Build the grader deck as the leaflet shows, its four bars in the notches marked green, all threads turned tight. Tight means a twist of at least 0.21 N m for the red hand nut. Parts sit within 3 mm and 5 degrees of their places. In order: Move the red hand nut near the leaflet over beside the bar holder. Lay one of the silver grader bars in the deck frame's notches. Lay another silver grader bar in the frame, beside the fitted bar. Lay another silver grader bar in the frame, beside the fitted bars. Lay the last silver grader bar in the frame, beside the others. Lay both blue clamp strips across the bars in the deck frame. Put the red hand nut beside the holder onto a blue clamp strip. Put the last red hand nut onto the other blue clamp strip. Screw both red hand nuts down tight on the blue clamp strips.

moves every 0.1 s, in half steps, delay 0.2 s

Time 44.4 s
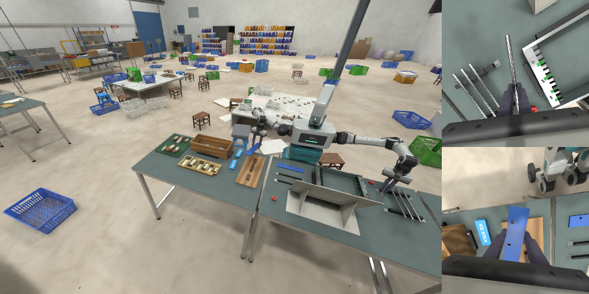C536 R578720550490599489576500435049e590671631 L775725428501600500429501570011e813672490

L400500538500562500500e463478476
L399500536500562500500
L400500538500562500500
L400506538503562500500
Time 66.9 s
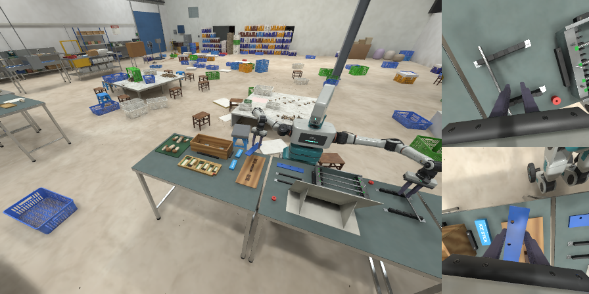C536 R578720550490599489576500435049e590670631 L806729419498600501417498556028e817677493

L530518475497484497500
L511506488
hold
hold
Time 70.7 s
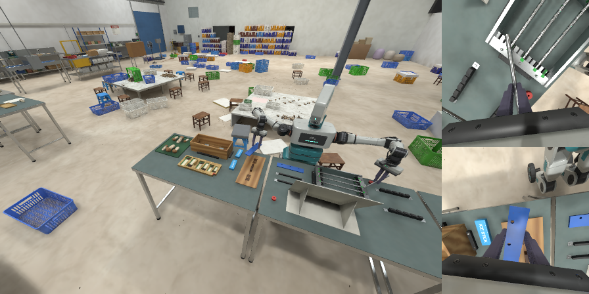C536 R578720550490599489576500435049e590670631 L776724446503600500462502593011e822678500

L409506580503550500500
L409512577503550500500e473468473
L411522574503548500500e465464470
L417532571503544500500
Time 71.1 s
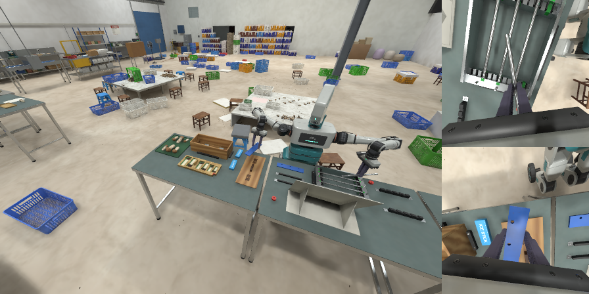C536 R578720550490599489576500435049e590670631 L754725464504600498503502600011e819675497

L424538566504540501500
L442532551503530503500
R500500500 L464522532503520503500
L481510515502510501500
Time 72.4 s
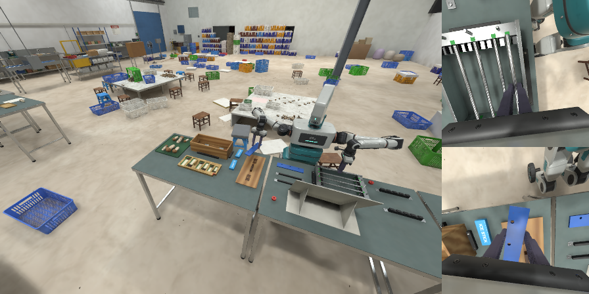C536 R578720551490599489576500435049e590671631 L734733481503600499540500592011e807667486

L501514498
L499510502
L497508503
L497508500500500503500
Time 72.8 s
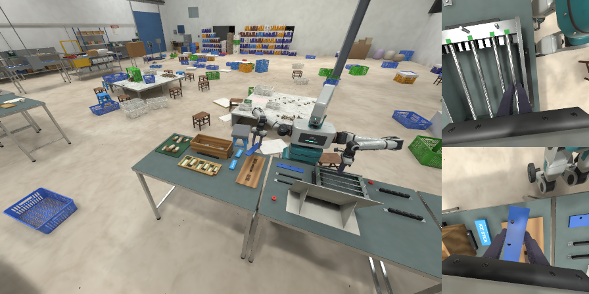C536 R578720550490599489576500435049e590671631 L734736481503600499540500592011e807668486

L500510500502500504500
L500512500502500504500
L500510500502500504500
hold
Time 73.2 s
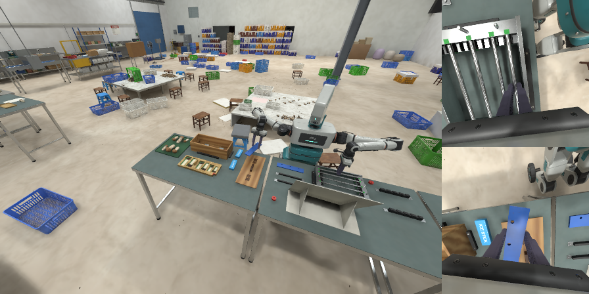C536 R578720551490599489576500435049e590671631 L734739481502600499540500592011e808670486

hold
L500500500
hold
L500500500500500500510
L500500500500500500507
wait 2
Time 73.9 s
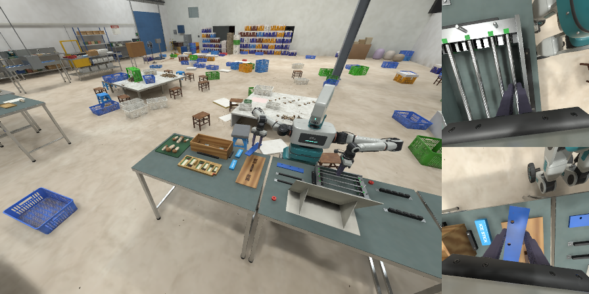C536 R578720551490599489576500435049e590671631 L734740481500600500540500592011e809671486

hold
hold
L500498500
L500484500e499486504
L497466500
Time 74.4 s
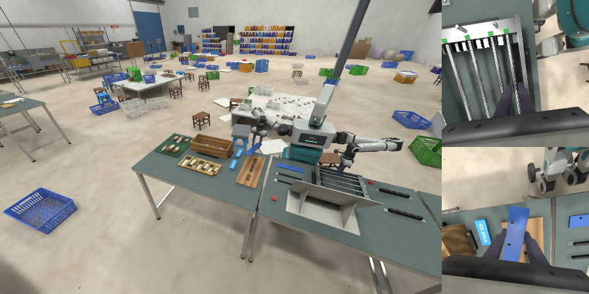C536 R578720551490599489576500435049e590671631 L734740481500600500540500592018e809671486

L488440505
L470426511500500500540
L436446521500500500540
L406476532501502498540e403438462
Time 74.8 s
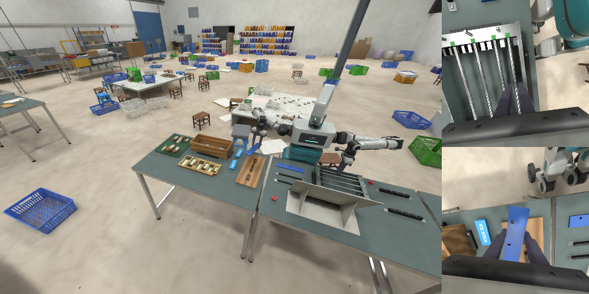C536 R578720551490599489576500435049e590670631 L733733482500600500540500592018e808667487

L390496537501502498540e384440462
L388500537500500500529e382452468
L388500537500500503500e379462477
L388502537e380470485
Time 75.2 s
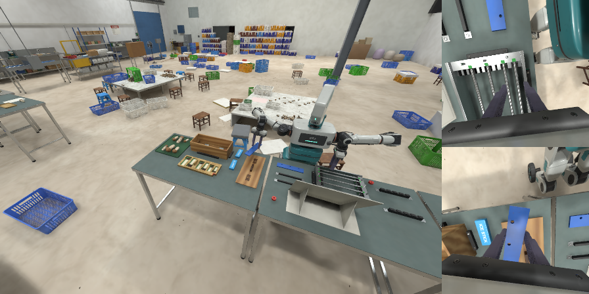C536 R578720551490599489576500435049e590671631 L715725488501600500541500591057e789655480

L388502537e382478495
L388502537e383486503
L388500537e383492512
L386502536e388498519
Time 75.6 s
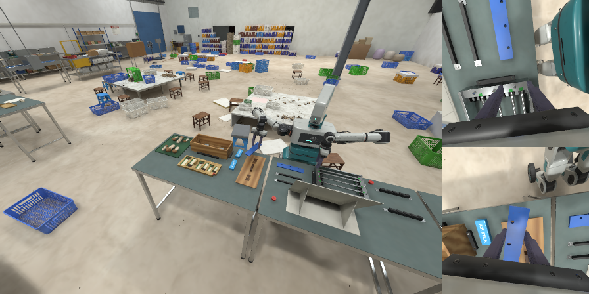C536 R578720551490599489576500435049e590670631 L691725496501600500541500591065e762647477

L389514536e390506523
L396532534e397516524
L410554527
L429568520
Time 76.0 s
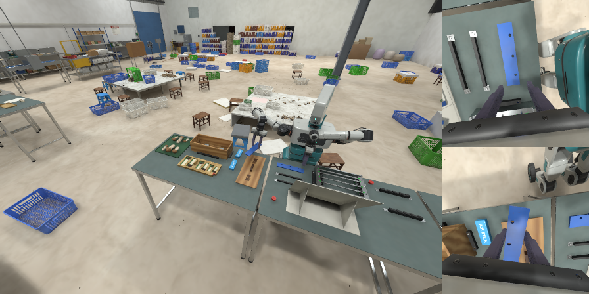C536 R578720551490599489576500435049e590671631 L667726504501600500541499591065e736647480

L454560513
L473542506500502503500
L490522499
hold
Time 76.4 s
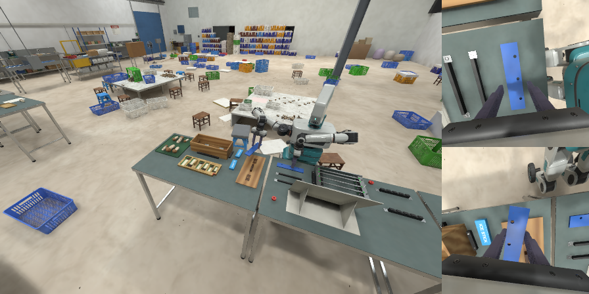C536 R578720551490599489576500435049e590670631 L652737509501600500541499591065e720653484

hold
hold
hold
hold
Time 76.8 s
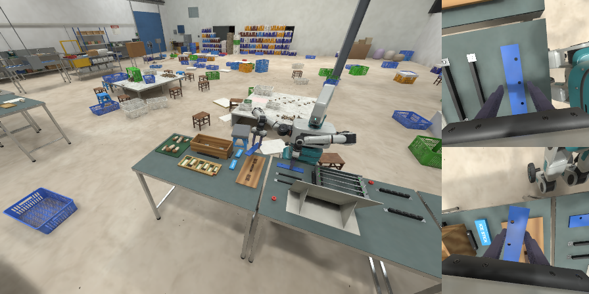C536 R578720551490599489576500435049e590670631 L650741509500600500541500591065e718655484

hold
L500512500
L499524502499500502500
L499528502
L502526501
L500516500
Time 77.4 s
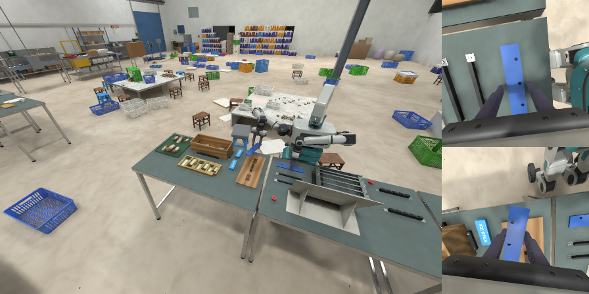C536 R578720551490599489576500435049e590670631 L650744509499600500541500591065e718656484

hold
hold
L500500500500500500472
hold
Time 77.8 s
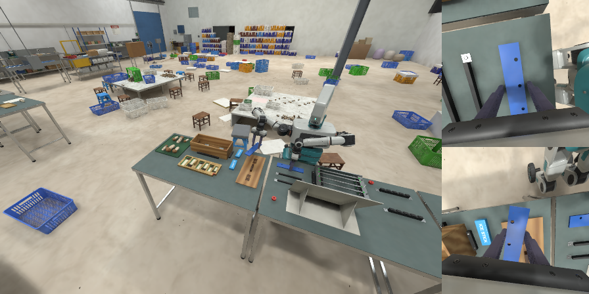C536 R578720551490599489576500435049e590670631 L650747509499600500541501591065e717657483

hold
hold
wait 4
L501482498
L504462498
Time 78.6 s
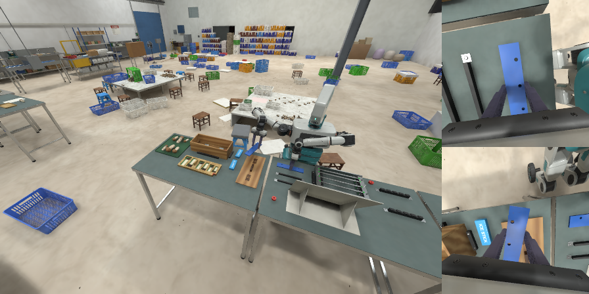C536 R578720551490599489576500435049e590670631 L650747509499600500541501591049e717657483

L518436489500506500500
L538422478500516500500
L563426462500526500500
L585444452500534497500e593482470
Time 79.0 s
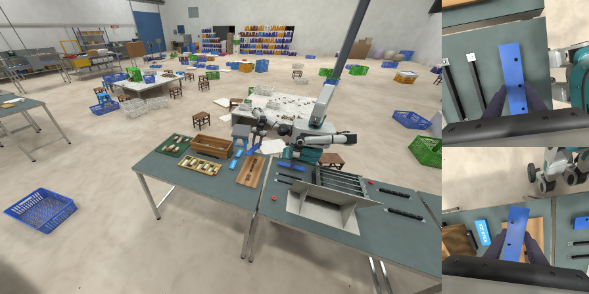C536 R578720551490599489576500435049e590670631 L651740508499600500543501590049e720654483

L597460444500540497500e603494468
L600474441501542498500e608508467
L602488438501544498500e610520471
L604498439500544497500e610526477
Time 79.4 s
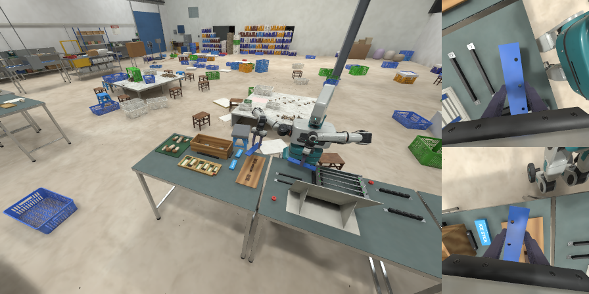C536 R578720551491599489576500435049e590671631 L668726498499600499563501577049e740650477

L604502439500544497500e608532486
L604502439500544497500e609536494
L605502438500542497500e606538503
L604500436498542499500e603538513
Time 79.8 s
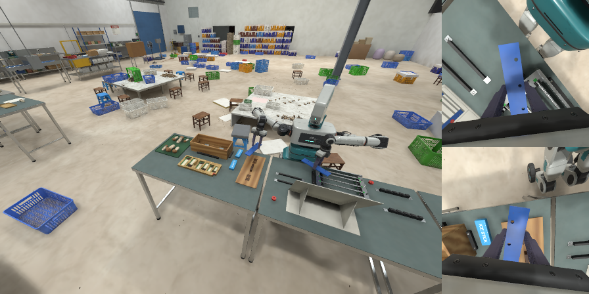C536 R578720550490599489576500435049e590670631 L687725487498600500583501556049e765655472

L602502438498544499500e596540521
L604502439500544497500e591540527
L605500438500544497500e581538531
L604502436500544497500e572536534
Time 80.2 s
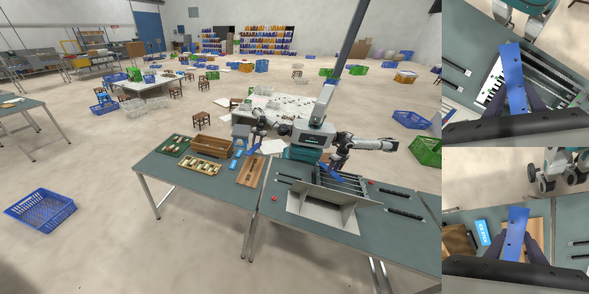C536 R578720551490599489576500435049e590671631 L713725472498600500597502523049e788664475

L604506436500544497500
L602508438500542497500
L600510441498540499500
L591512444498538499500
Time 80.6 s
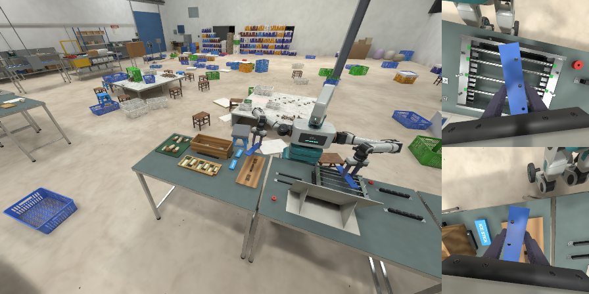C536 R578720551490599489576500435049e590671631 L732725460499600501600501494049e805673482

L569512457498530499500
L543508472498518499500
L520504486498508499500
L507502495
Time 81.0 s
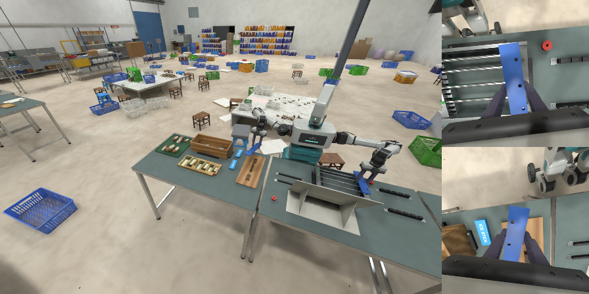C536 R578720550490599489576500435049e590671631 L754727448499600501593501464049e814679489

hold
L500500500
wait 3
L500502500501502498500
L500506500
